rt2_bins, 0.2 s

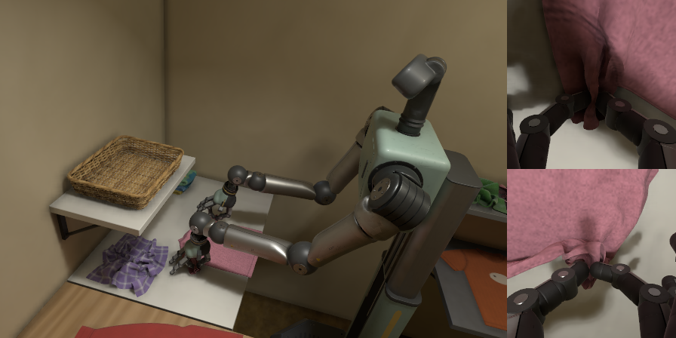R 618 -87 889, 30 5 -95, 94 15 30, 0, tips 0 -11 143, 23 78 145, 0 6 143, -23 78 145. L 617 122 819, 8 -8 -99, -88 -48 -3, 0, tips 0 12 144, 23 -86 142, 0 -6 147, -23 -85 142. Base. Camera 309 959 1833, 14 -83 -53, -96 -25 13

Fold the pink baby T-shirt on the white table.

0 128 136 119 127 131 129 255 128 128 128 128 128 128 128 128 128 128 128 128 128 128 128 128 128 128 255 128 128 128 128 128 128 128 128 128 128 128 128 128 128 128
